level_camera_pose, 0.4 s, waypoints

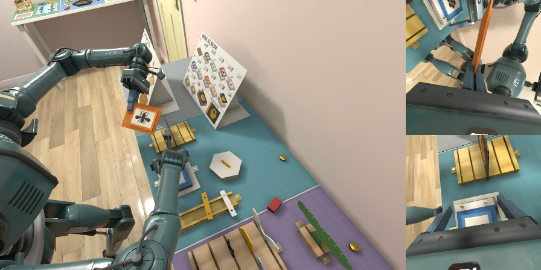R -174 664 466, -25 77 59, 92 0 39, 104. L -286 494 573, -16 49 -85, -20 -86 -46, 2. Base. Camera 711, -5 75 66, 100 7 0
R457666366475577559592500539104 L428623393484549415480414454002 B500500500

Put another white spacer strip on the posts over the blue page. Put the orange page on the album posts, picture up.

R460652355477573564597518515052 L428623393484549415480414454000 B501500500
